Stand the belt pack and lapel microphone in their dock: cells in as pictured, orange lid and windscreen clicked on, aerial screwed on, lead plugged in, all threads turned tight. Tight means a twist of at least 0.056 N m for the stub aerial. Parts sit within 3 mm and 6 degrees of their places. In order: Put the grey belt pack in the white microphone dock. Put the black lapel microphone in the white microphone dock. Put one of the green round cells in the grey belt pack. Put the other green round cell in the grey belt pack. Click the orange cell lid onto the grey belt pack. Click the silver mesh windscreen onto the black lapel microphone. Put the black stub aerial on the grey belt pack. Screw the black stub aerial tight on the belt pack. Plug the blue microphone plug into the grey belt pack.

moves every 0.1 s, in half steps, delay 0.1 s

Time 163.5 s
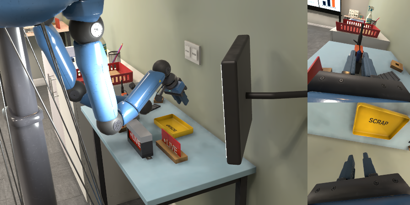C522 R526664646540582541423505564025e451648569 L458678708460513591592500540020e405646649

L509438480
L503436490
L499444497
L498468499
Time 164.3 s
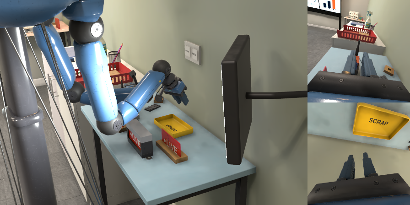C522 R526664646540582541423505564025e451648569 L459662704460513591592500540020e403646648

hold
hold
hold
hold
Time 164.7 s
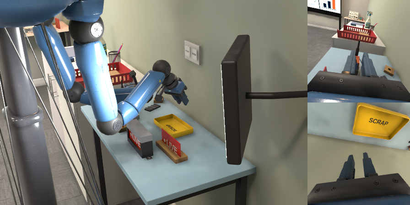C522 R526664646540582541423505564025e451648569 L459662704460513591592500540020e403646648

hold
hold
hold
hold
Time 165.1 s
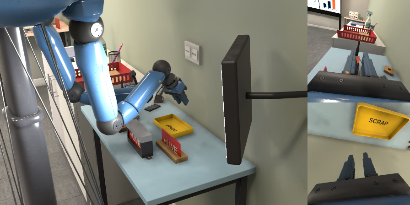C522 R526664646540582541423505564025e451648569 L459662704460513591592500540020e403646648

done
